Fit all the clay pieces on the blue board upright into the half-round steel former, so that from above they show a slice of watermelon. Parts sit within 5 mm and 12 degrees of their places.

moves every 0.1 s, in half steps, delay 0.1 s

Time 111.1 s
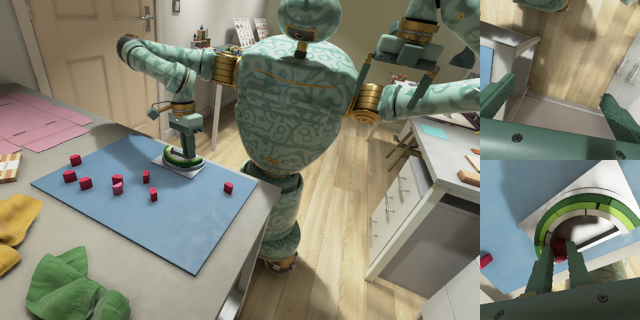C533 R475603407517597484434523572018e416547468 L586537387500600501594500466110e649517377

R506472497499492501500
R511468494501484501500
R522476483504464504500
R535486473504444507500e516474426
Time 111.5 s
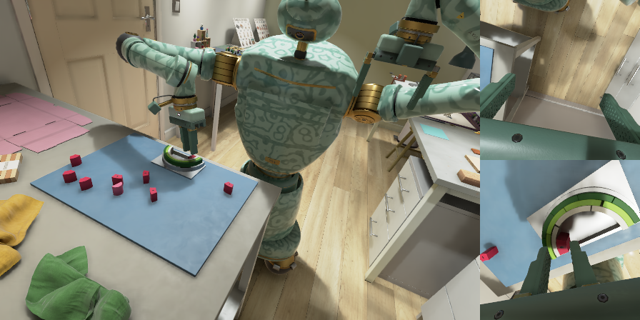C533 R476598406516597485430523567026e417545466 L586537387500600501594500466110e649517377

R543494467504434507500e523470416
R546498467504430510500
R546498467502428510500
R545500466502426510500
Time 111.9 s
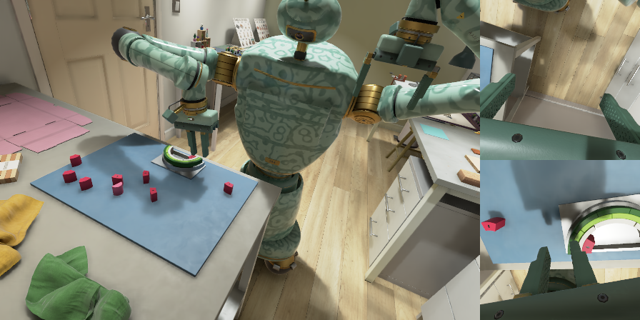C533 R484596399515599496406516529026e422539448 L586537387500600501594500466110e649517377

R543500464499426510500
R543500461497426509500
R543502461497428509500
R542504463494428509500
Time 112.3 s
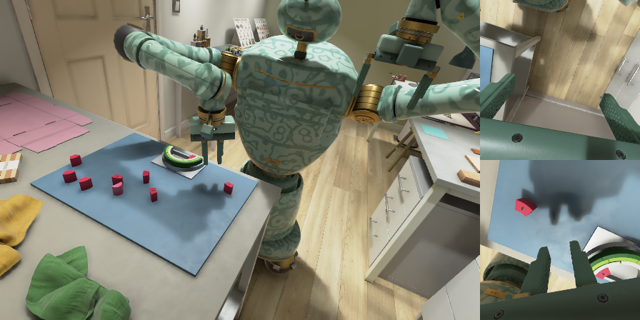C533 R494596391508600503404508474026e432534431 L586537387500600501594500466110e649517377

R542506463493430507500
R538506467493436507500
R527504476494456506500
R515502487497476503500
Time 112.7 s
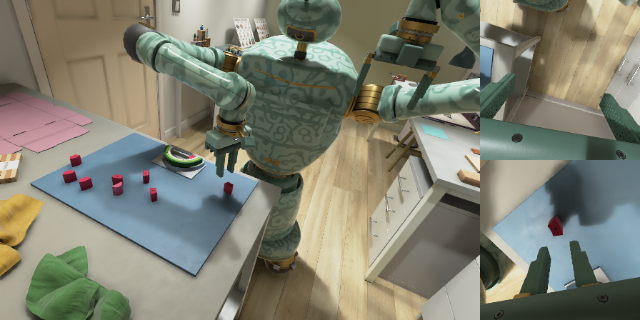C533 R503598383500600502429502430026e442531420 L586537387500600501594500466110e649517377

R506500497499490499500
hold
R500500500
hold
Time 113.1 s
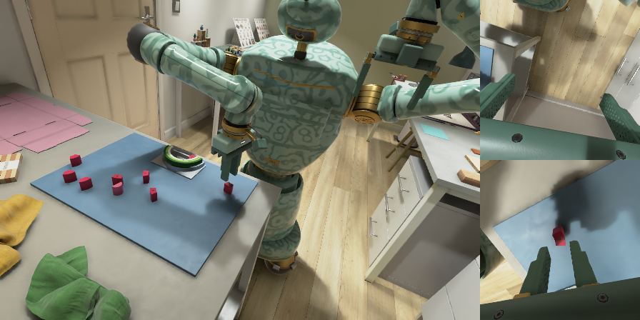C533 R504598381500600500438500422026e445531418 L586537387500600501594500466110e649517377

hold
R500508503
R500520503
R500526500
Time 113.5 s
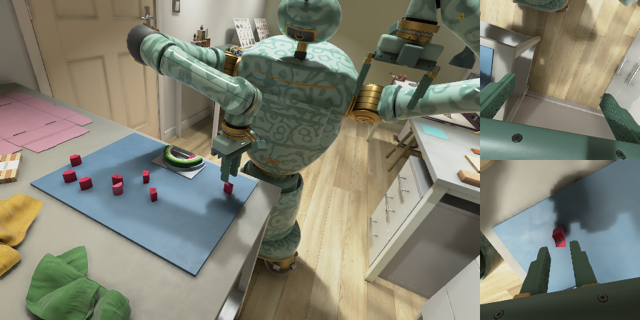C533 R504600381500600500437500422026e444531418 L586537387500600501594500466110e649517377

R500524500
R501518501
R501512501
hold
